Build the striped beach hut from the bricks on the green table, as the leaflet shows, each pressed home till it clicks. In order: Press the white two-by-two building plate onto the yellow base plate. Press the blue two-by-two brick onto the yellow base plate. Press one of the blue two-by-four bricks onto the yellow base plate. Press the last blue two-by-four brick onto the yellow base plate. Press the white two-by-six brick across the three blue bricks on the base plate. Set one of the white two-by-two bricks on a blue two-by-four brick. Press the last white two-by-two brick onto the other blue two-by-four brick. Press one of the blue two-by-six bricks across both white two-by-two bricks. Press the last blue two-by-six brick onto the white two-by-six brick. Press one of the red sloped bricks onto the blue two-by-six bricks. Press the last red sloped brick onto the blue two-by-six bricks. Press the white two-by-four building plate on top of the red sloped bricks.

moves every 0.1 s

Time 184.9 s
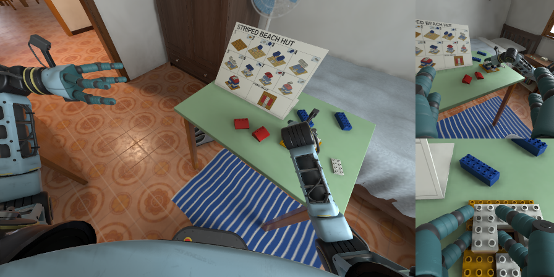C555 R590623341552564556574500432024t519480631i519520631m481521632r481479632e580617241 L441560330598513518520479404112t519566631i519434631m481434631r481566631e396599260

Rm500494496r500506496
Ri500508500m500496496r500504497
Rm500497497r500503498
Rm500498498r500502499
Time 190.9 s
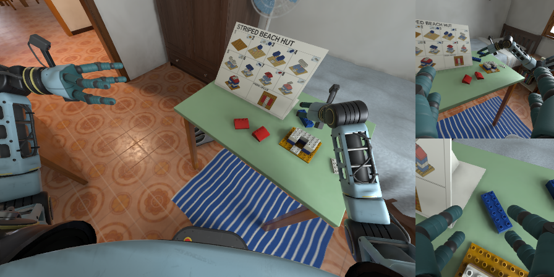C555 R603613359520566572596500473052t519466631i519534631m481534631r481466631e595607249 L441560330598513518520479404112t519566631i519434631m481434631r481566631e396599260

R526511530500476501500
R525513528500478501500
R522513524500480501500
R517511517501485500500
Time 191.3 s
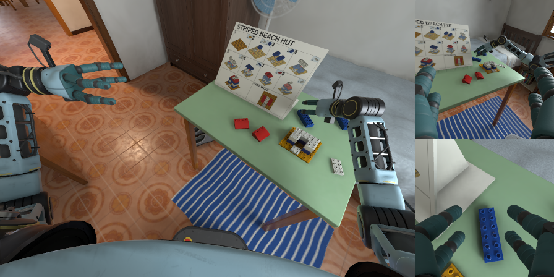C555 R611617370500567574600500499052t519466631i519534631m481534631r481466631e600600256 L441560330598513518520479404112t519566631i519434631m481434631r481566631e395599260

R511508511501490500500
R506504505
hold
hold
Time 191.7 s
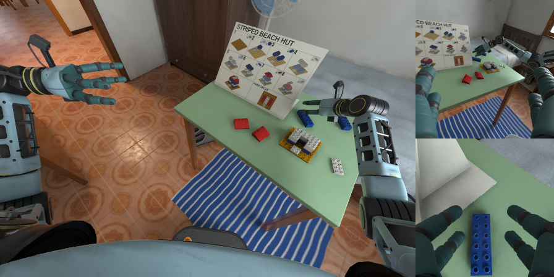C555 R614619373493567574600501508052t519466631i519534631m481534631r481466631e600597259 L441560330598513518520479404112t519566631i519434631m481434631r481566631e395599260

hold
R499504499
R498508499500499499500
R497515499
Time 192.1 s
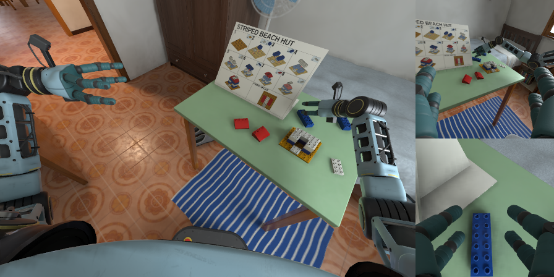C555 R614621373494567574600500509052t519466631i519534631m481534631r481466631e600598259 L441560330598513518520479404112t519566631i519434631m481434631r481566631e396599260

R496519499
R497521499499499500500
R497518499
R499513499
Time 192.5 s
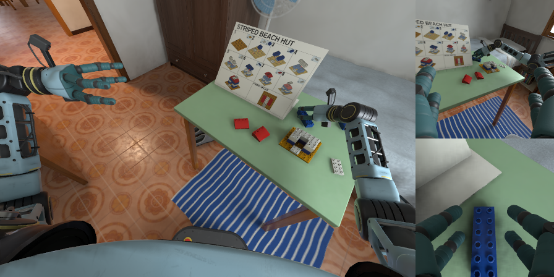C555 R612628373493567574600500510052t519466631i519534631m481534631r481466631e598599258 L441560330598513518520479404112t519566631i519434631m481434631r481566631e395599260

R500508499
R500504499
hold
hold
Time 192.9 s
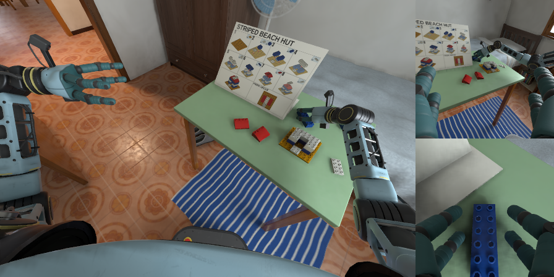C555 R612629373493567574600500510052t519466631i519534631m481534631r481466631e598600258 L441560330598513518520479404112t519566631i519434631m481434631r481566631e395599260

hold
Rt500506500i500494500m500494500r500506500
Rt500512500i500488500m500488500r500512500
Rt500512500i500488500m500488500r500512500
Rt500503499i500495499m500494499r500505499
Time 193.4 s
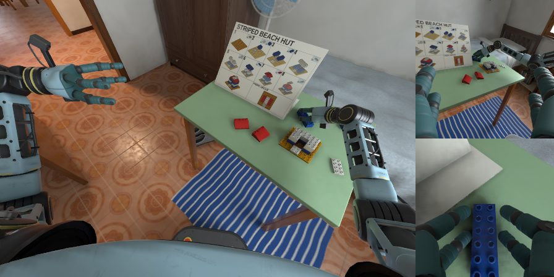C555 R612629373493567574600500510031t519477631i519524631m481524632r481476631e598600258 L441560330598513518520479404112t519566631i519434631m481434631r481566631e395599260

Rt500511497i500484496m500483495r500516496
Rt500504499i500496499m500495499r500505499
Rt500510498i500487497m500485496r500515496
Rt500497502i500504502m500500501r500501501
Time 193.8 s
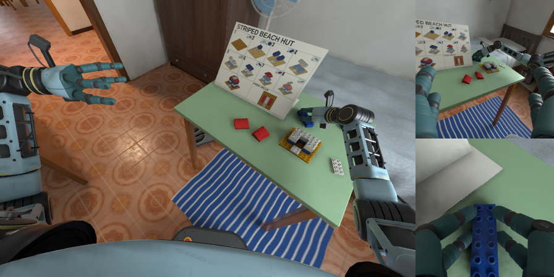C555 R612629373493567574600500510014t519485629i519515629m481521631r481478631e598600258 L441560330598513518520479404112t519566631i519434631m481434631r481566631e395599260

Rr500501500
R500496498m500499500
R499491497r500503500
R497482493501497500500t500499500
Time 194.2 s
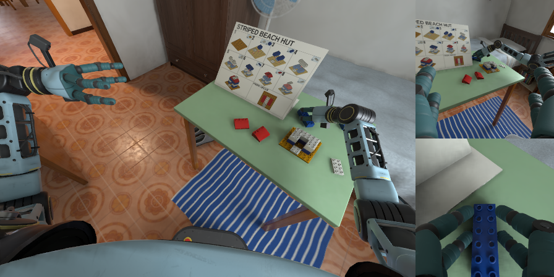C555 R612628373493567574600500510024t519480631i519520631m481523632r481477631e598600258 L441560330598513518520479404112t519566631i519434631m481434631r481566631e395599260

R493475486501493500500m500497499
R488469476500487500500r500503499
R483468467500482500500
R479470460500478500500m500496499r500504499
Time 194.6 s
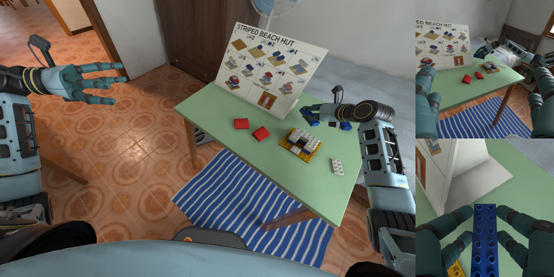C555 R609619366485567573598499521025t519479631i519521631m481523632r481478632e602600253 L441560330598513518520479404112t519566631i519434631m481434631r481566631e396599260

R477475456500476500500r500504499
R476480455499475501500
R476486455499475501500e514496474
R476493455499475501500m500495499r500505499
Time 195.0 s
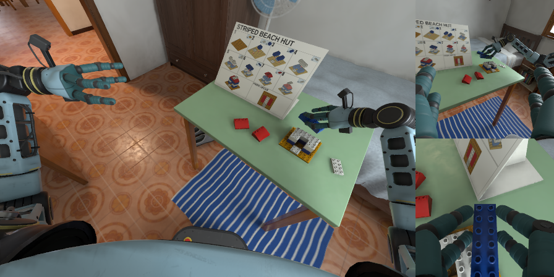C555 R599611349464567564586499550025t519479631i519521631m481522631r481478632e607599243 L441560330598513518520479404112t519566631i519434631m481434631r481566631e396599260

R476500456500476501500m500495498r500505498
R480506462500479501500
R484510470500483501500m500495498
R490510480499488501500
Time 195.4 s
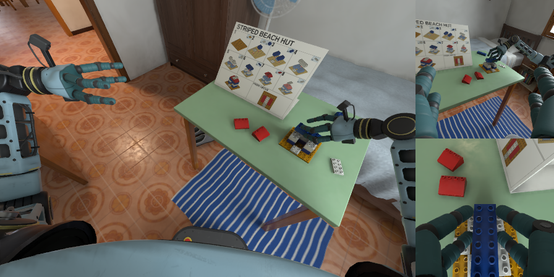C555 R593613337451567556574499567025t519479631i519521631m481522631r481478631e609599235 L441560330598513518520479404112t519566631i519434631m481434631r481566631e395599260

R494509489m500494499r500505499
R497505495499497500500r500506499
hold
hold
R500500499
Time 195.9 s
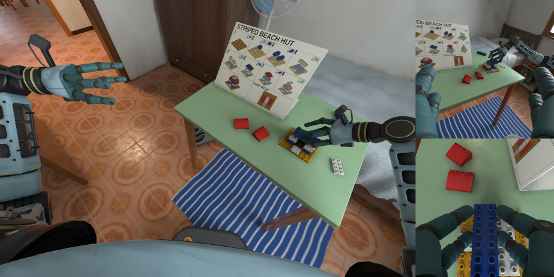C555 R592615335447567552570500572025t519479631i519521631m481522631r481478631e609600233 L441560330598513518520479404112t519566631i519434631m481434631r481566631e395599260

hold
Rm500493499
R499501499500499500500r500507498
R499503500m500493498
R499503500
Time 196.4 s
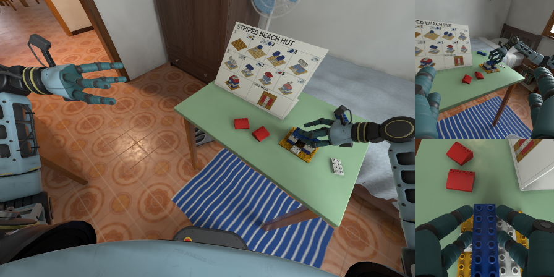C555 R591616335447568551569500572025t519479631i519521631m481522631r481478631e609600234 L441560330598513518520479404112t519566631i519434631m481434631r481566631e395599260

R500503500500499500500
R500502499m500493498
R500503499r500508498
R500503499
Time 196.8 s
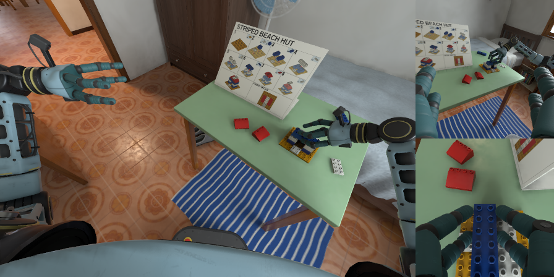C555 R591617335446568551569500573025t519479631i519521631m481522631r481478631e609600234 L441560330598513518520479404112t519566631i519434631m481434631r481566631e395599260

Rm500492498
R500502499
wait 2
R500501499t500491500i500509500m500501499r500499499
Rm500503499r500497499
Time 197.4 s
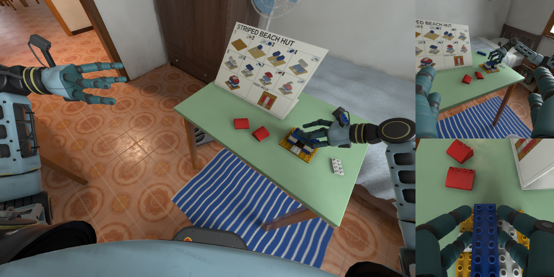C555 R591618335447568551569500573033t519475631i519524631m481523631r481477631e609600234 L441560330598513518520479404112t519566631i519434631m481434631r481566631e396599260

Rm500504499r500496499
Rm500504499r500496499
Rm500505500r500495500
Rr500496501
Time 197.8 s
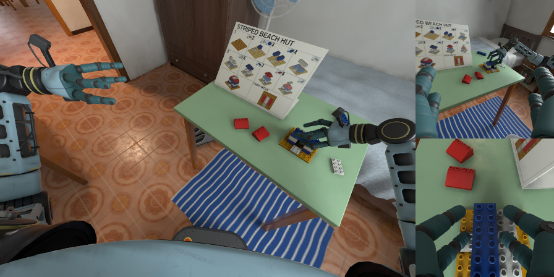C555 R591618335447568551569500573043t519470631i519529631m481527630r481473630e609600234 L441560330598513518520479404112t519566631i519434631m481434631r481566631e395599260

Rm500503501
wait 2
R500493499
R500486499
R500481499
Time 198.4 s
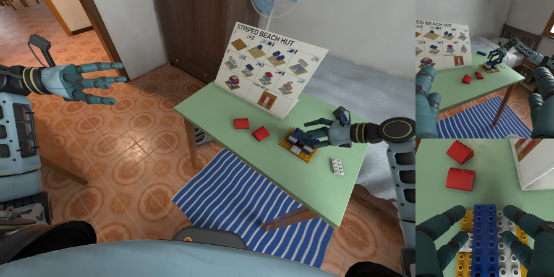C555 R591616335447568551569500573043t519470631i519530631m481530631r481471631e609600234 L441560330598513518520479404112t519566631i519434631m481434631r481566631e395599260

R500481499
R500486499
hold
hold
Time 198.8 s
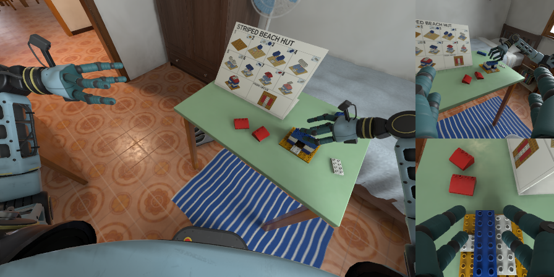C555 R591611335447568551569500573043t519470631i519530631m481530631r481471631e610598235 L441560330598513518520479404112t519566631i519434631m481434631r481566631e395599260

hold
hold
Rt500512500i500488500m500488500r500512500
R501500499
R502500498500501500500t500513500i500488500m500488500r500512500
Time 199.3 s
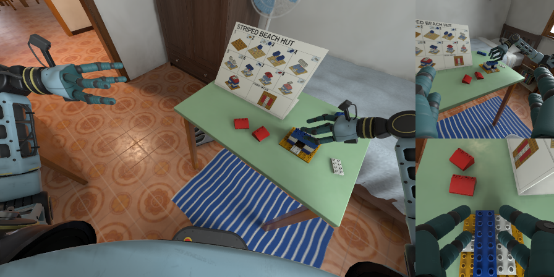C555 R591611335447568551569500573027t519479632i519522631m481522631r481478631e610598235 L441560330598513518520479404112t519566631i519434631m481434631r481566631e395599260

R502500498t500509500i500488500m500488500r500512500
Rt500507498i500491497m500491497r500509497
R500500499t500505500i500496500m500496500r500504500
R500504499t500506498i500492497m500492497r500508497
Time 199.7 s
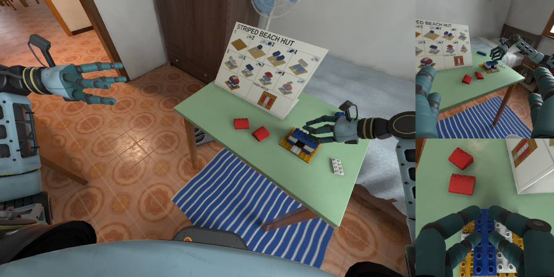C555 R592611334447568551569500572007t519488631i519512630m481512630r481489630e610598234 L441560330598513518520479404112t519566631i519434631m481434631r481566631e395599260

R500509499t500512495i500482492m500482492r500518492
R499514500t500502499i500497499m500497499r500503499
R498515501t500506497i500491496m500491496r500509496
R499513502t500497501i500503502m500503502r500497502
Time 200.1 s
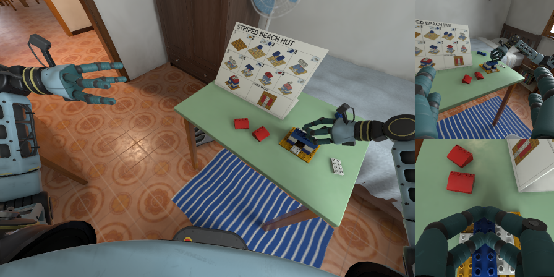C555 R592614335447567552569499572000t519493629i519506628m481506628r481494628e610599234 L441560330598513518520479404112t519566631i519434631m481434631r481566631e396599260

R499514503t500499501i500501501m500501501r500499501
R499513502r500498501
R497511499500500501500t500502499i500497499m500500501r500501500
R497511499t500507497i500491496m500494498r500508497
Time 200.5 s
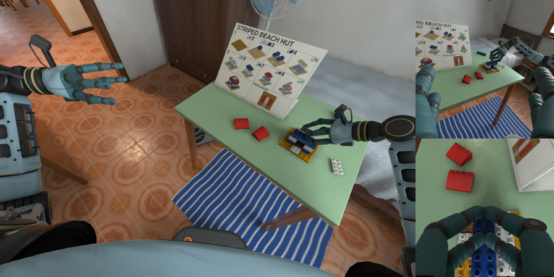C555 R592615336448568552570499572000t519492630i519507629m481506628r481494628e610600235 L441560331598512518520479404112t519566631i519434631m481434631r481566631e396599261

R499509500t500508497i500489495m500492497r500509497
R500501500t500504499i500494498m500496499r500504499
R502493499t500499501i500501501m500503502r500497502
R502489499t500496502i500505502m500507504r500492504
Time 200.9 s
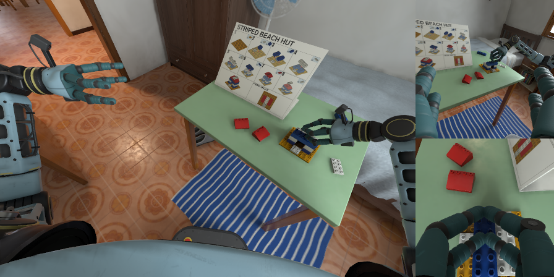C555 R592614335447568551569499572000t519493630i519506629m481507628r481494628e610599234 L441560331598513518520479404112t519566631i519434631m481434631r481566631e396599261

R501487499r500493503
Rm500504502r500496502
Rt500499500m500501500
R500498499
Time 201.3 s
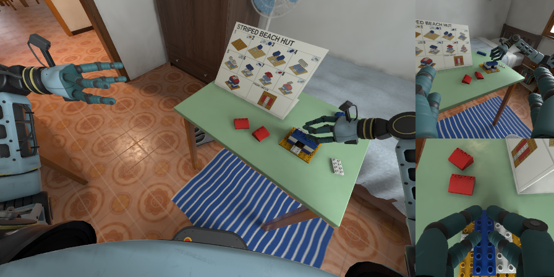C555 R592611335447567551569500572004t519490631i519510631m481512631r481488631e610598234 L441560330598513518520479404112t519566631i519434631m481434631r481566631e395599260

Rm500499500r500501500
hold
hold
Rm500499500 L501497500499500498500
Rm500499500r500501500 L504489501497500494500
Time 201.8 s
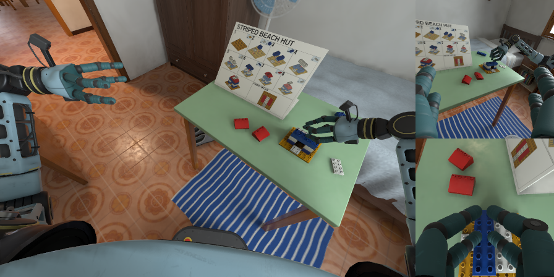C555 R592611335447567552569500572004t519490631i519510631m481511631r481489631e610598234 L441559331598512518520478404112t519566631i519434631m481434631r481566631e395599260

R500500499 L509478504493500487500e503500505
L514464507488500478500e504499507
L516450509482501469500e505500510
L514438512475504461500e507500513
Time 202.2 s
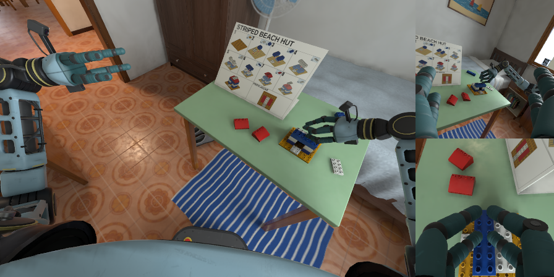C555 R592611334447567552569500572004t519490631i519510631m481511631r481489631e610598234 L446546333598489517511460409112t519566631i519434631m481434631r481566631e396599263

L510428514468508454500e509501516
L503422519460514448500e512500518
L495422526452521442500e514500520
L487427537444529438500e515498522
